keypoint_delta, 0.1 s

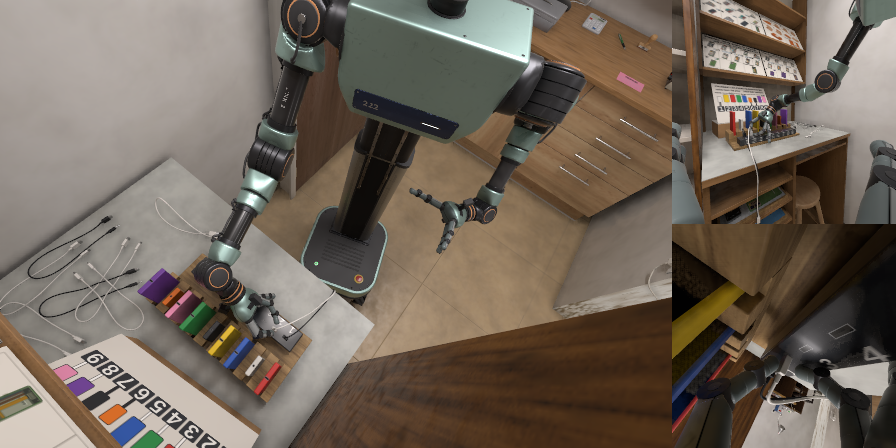R -68 928 117, 56 71 -41, 11 43 89, 58, tips 0 -14 144, 12 103 128, -12 19 144. L 355 802 416, -94 -20 -27, -29 5 96, 126, tips 0 96 132, 12 -103 128, -12 -103 128. Base. Camera 1848, 11 90 43, 99 -12 0

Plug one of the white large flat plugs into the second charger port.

R500501500500498497501502505t500498502m500504504 L500500500t500500500i500500500m500500500 B500500500
